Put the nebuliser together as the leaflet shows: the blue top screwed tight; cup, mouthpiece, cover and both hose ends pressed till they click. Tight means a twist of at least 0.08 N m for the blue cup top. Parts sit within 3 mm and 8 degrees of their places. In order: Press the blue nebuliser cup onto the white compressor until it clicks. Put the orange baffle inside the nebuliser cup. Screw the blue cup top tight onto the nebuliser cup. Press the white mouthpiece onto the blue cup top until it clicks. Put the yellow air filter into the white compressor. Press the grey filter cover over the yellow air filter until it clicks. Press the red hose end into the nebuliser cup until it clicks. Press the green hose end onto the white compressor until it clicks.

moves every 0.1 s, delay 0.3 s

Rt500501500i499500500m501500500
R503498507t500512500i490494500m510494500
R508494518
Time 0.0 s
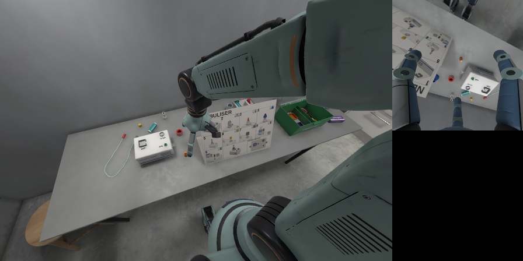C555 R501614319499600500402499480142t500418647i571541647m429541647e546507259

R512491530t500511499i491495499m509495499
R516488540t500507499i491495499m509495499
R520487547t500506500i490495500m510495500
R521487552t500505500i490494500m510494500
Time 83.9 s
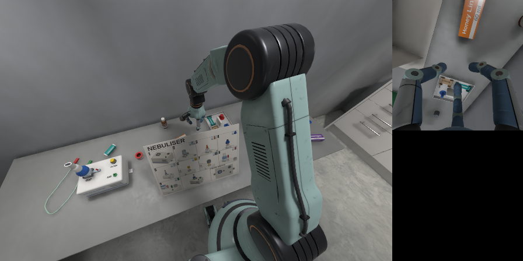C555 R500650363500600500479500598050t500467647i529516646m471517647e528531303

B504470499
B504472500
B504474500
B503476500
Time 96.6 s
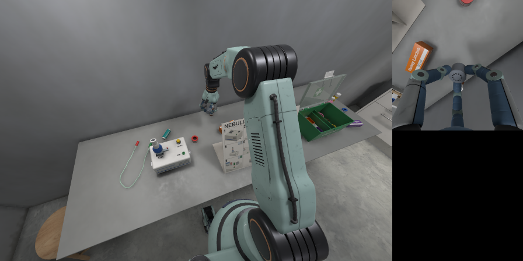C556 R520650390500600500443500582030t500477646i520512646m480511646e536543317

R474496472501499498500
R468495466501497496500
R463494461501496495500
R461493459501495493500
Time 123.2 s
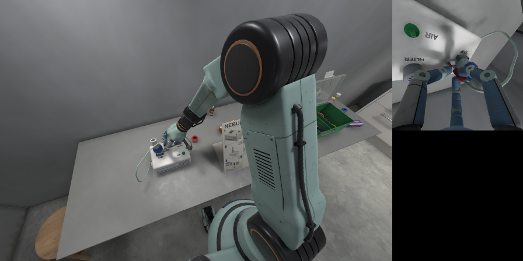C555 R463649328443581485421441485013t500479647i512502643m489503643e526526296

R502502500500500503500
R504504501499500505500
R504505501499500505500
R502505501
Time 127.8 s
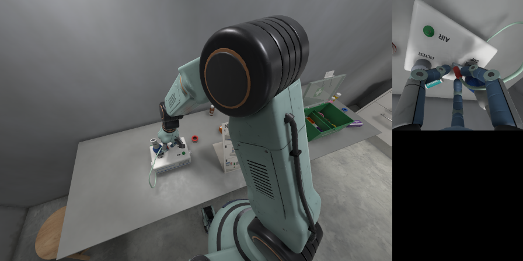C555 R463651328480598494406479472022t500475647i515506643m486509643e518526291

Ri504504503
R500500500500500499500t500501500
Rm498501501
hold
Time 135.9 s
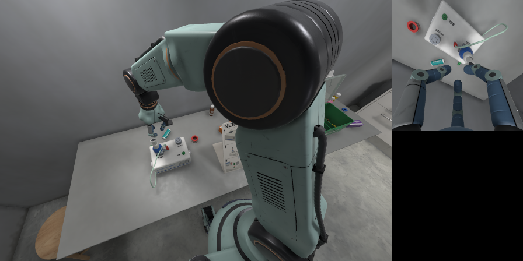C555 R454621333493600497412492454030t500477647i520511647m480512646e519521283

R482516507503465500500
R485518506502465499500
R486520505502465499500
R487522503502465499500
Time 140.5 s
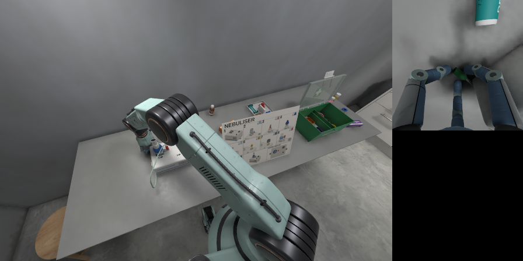C555 R430681341500600500556500417031t500476646i520512646m480511646e486565302

Ri496498501m504498501
Ri494497499m506497499
Ri494496498m506496498
Ri493496497m507496497
Ri494496497m507496497
Ri494497498
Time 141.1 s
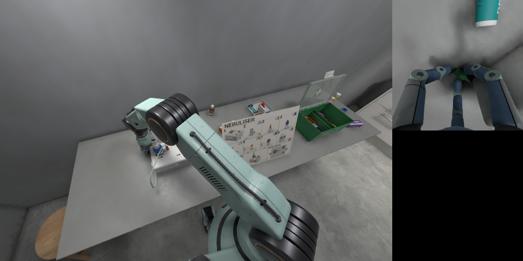C555 R430681341500600500556500417028t500476646i518511647m482510647e487565302

Ri494497498m506497498
Rm506498498
hold
Ri495499498m506499498
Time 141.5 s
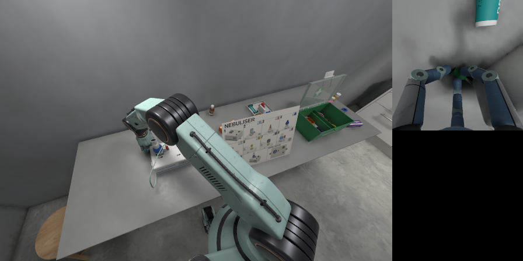C555 R430681341500600500556500417019t500476646i513507645m488506644e487565302

hold
hold
R495499505500502500500
R489499511500504500500
R484499516500506500500
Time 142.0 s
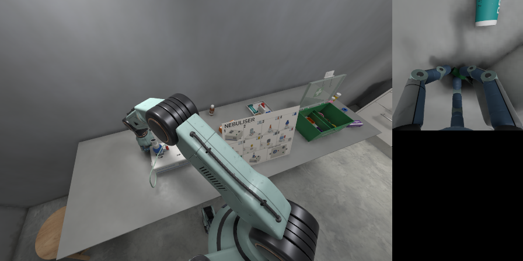C555 R430681341500600500556500417018t500476646i513506645m488505645e487565302

R481498520501508501500
R477498523506510503500
R475500524512510505500
R477502521519510508500
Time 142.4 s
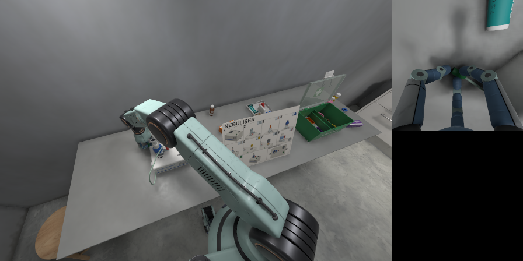C555 R425680346500600500550500413018t500476646i513505645m488506645e485570303

R481503518525509509500
R487502511526506509500
R492502504524502508500
R495502501522501508500
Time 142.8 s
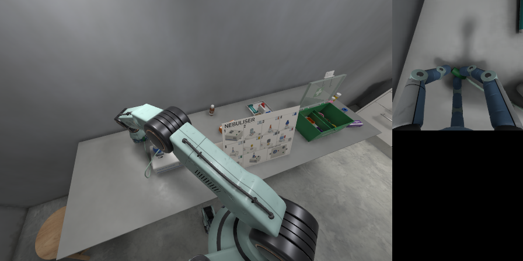C556 R415680357493598521535522409018t500476646i513505645m489506645e482576302

R497503498521501508500
R499502497520500507500
R499502496520499507500
R498502496520499507500i494501498
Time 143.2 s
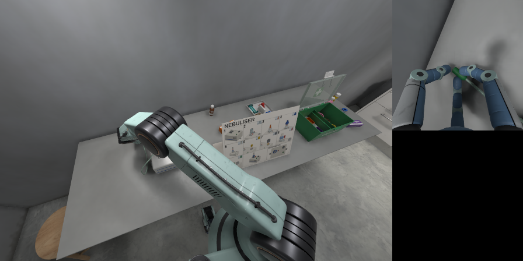C555 R412681360484583553526555421018t500476646i514504645m489506644e479571296

R498502496518499507500m504499499
R499502497516500506500
R500502497511500504500
R500502498505500501500
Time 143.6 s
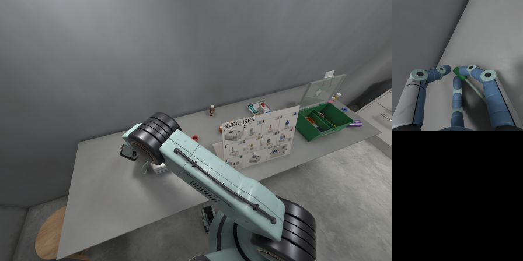C555 R412681359476563574520578440017t500476646i514504645m489505644e476572292

hold
hold
R500498500
R500496500
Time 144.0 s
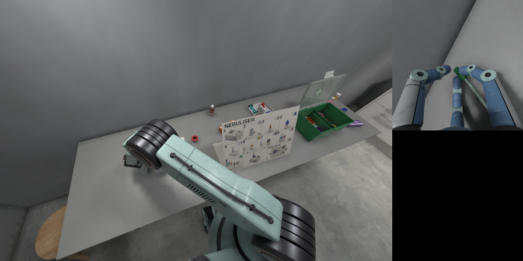C555 R411681359474552582516586451017t500476646i514504645m490505645e474576291

R500494500
R501492500
R501493500i495499498
R500495500
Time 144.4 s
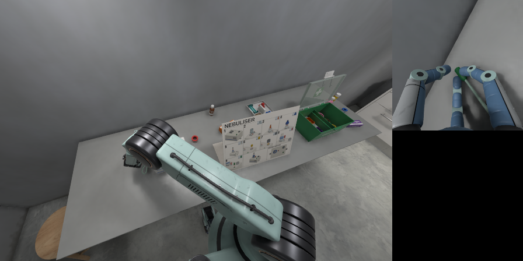C555 R412680359474552582516586451017t500476646i513505645m489505645e474576290

hold
hold
hold
Ri483492490m517491488
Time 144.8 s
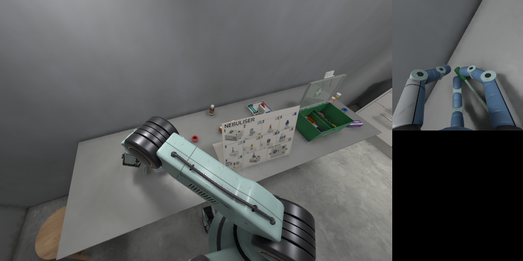C555 R412677359474552582516586451017t500476646i512505645m489505645e474573290

Ri482492488
Ri483493489m517493489
Ri484497491m517498491
Rm516501492
Rm516502493
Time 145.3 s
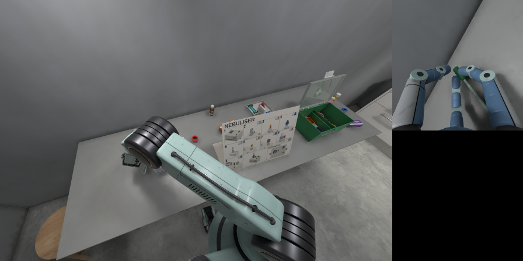C555 R412677359474552582516586451015t500476646i512502644m490500643e474573290

hold
hold
hold
R500487500
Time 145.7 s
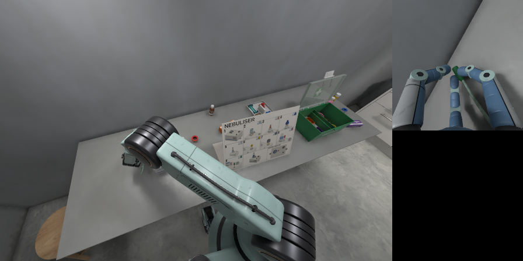C555 R412677359474552582516586451015t500476646i511502643m489498643e474573290

R501473500
R505462498
R509454497
R516449495499503498500
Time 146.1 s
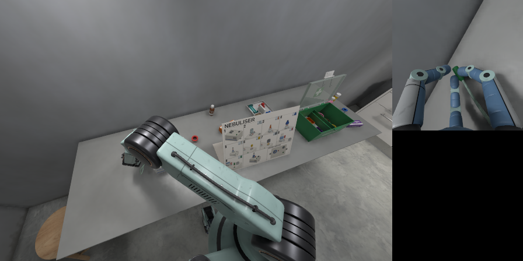C556 R412675359474552582516586451015t500476646i511502643m489499643e475571290

R524448493498508495500
R531451491496515490500
R536457489492520486500
R535467489487524484500
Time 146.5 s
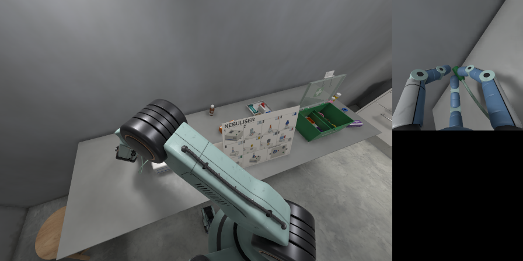C556 R416656358475552582516585450015t500476646i511502643m489499643e482555287

R532475488483526483500
R528482489479525484500
R526486490476525486500
R524489491474523490500
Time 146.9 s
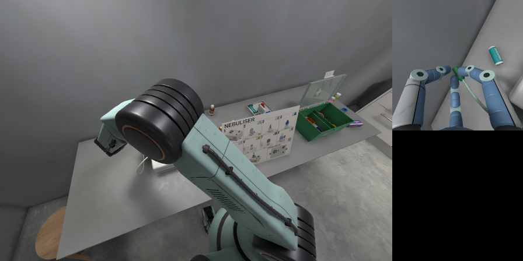C555 R431637354507562578516576437015t500476646i511502643m489499643e488541281

R523490491472522494500
R523490491470521498500
R523491491469520503500
R523492490470518508500
